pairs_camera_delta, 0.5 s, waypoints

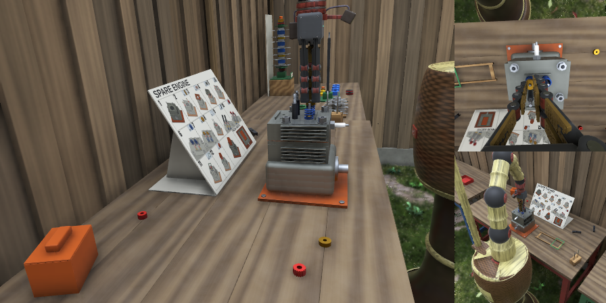R 200 -138 817, 8 94 33, -30 34 -89, 12. Base. Camera 381, -7 -94 -33

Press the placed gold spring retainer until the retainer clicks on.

position x=+4 y=+17 z=+6 rotation rx=-0.1 ry=+0.0 rz=+0.0 grip=+1 | base forward=+0 left=+0 turn_left=+0.0
